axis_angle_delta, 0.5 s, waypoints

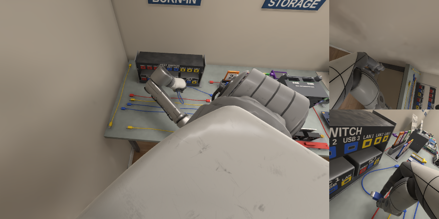R 425 -513 71, 15 -12 -98, -60 -80 1, 3, tips 16 37 134, 17 63 136, 7 49 67, -11 46 60. L 206 228 51, 33 -93 15, -67 -11 74, 104, tips 9 10 133, 25 -112 135, 6 -113 135, -11 -113 131. Base. Head -47 59. Camera 98 -49 751, 36 -38 -85, -73 -69 0

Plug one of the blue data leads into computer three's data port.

right position: -4.4 -6.0 -1.2; rotation: 0.00 0.03 -1.00 16.8; gripper: 0.0; thumb: 0.5 4.2 -2.2; index: 1.0 -4.2 -2.6; middle: 0.0 0.0 0.0; ring: 0.0 0.0 0.0
left position: 0.0 0.0 0.0; middle: 0.0 0.0 0.0
base: 0.0 0.0 0.0
